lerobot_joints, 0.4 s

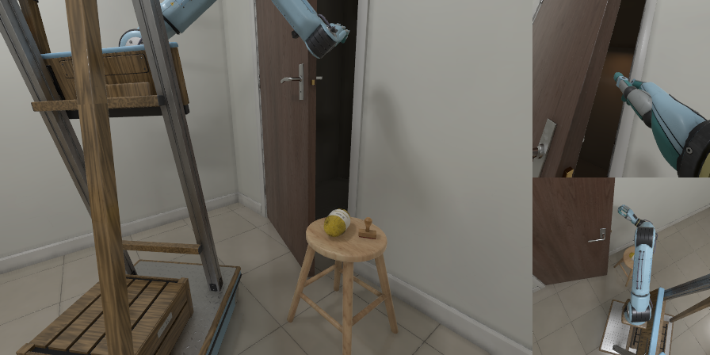R joints 72 46 -18 98 -60 -96 59, 499 -681 1125, 91 -3 -41, 37 -38 85, 0, tips 64 96 80, 24 80 105, 5 84 111, -13 78 106, -32 68 91. Torso joints 655. Camera -654 -622 960, 94 18 -30, 17 -98 -5
{"j1.pos": 72.4, "j2.pos": 46.4, "j3.pos": -18.3, "j4.pos": 98.0, "j5.pos": -60.1, "j6.pos": -96.3, "j7.pos": 59.0, "grip.pos": 0, "thumb_x.pos": 64.3, "thumb_y.pos": 96.0, "thumb_z.pos": 80.0, "index_x.pos": 23.6, "index_y.pos": 80.3, "index_z.pos": 104.8, "middle_x.pos": 5.0, "middle_y.pos": 84.4, "middle_z.pos": 111.0, "ring_x.pos": -12.8, "ring_y.pos": 78.4, "ring_z.pos": 106.1, "little_x.pos": -31.9, "little_y.pos": 68.4, "little_z.pos": 91.1, "t1.pos": 654.9}

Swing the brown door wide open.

{"j1.pos": 69.2, "j2.pos": 54.2, "j3.pos": -16.8, "j4.pos": 70.2, "j5.pos": -68.3, "j6.pos": -95.1, "j7.pos": 73.2, "grip.pos": 0, "thumb_x.pos": 63.5, "thumb_y.pos": 95.7, "thumb_z.pos": 80.1, "index_x.pos": 23.6, "index_y.pos": 80.4, "index_z.pos": 104.8, "middle_x.pos": 5.0, "middle_y.pos": 83.8, "middle_z.pos": 110.4, "ring_x.pos": -13.5, "ring_y.pos": 78.0, "ring_z.pos": 105.5, "little_x.pos": -31.5, "little_y.pos": 67.8, "little_z.pos": 91.0, "t1.pos": 654.9}
